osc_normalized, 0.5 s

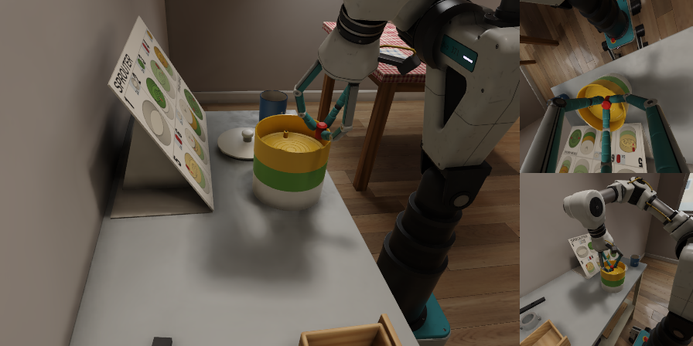R 335 74 1032, 0 -39 -92, 73 63 -27, 13, tips 0 -12 198, 12 6 198, -13 7 199. Camera 504 636 1336, -9 -81 -58, -100 7 6

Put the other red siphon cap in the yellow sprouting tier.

[0.224, -0.528, -0.064, 0.153, -0.050, 0.152, 1.00, 0.000, 0.000, 0.000, -0.001, 0.011, 0.000, 0.005, 0.004, -0.006]
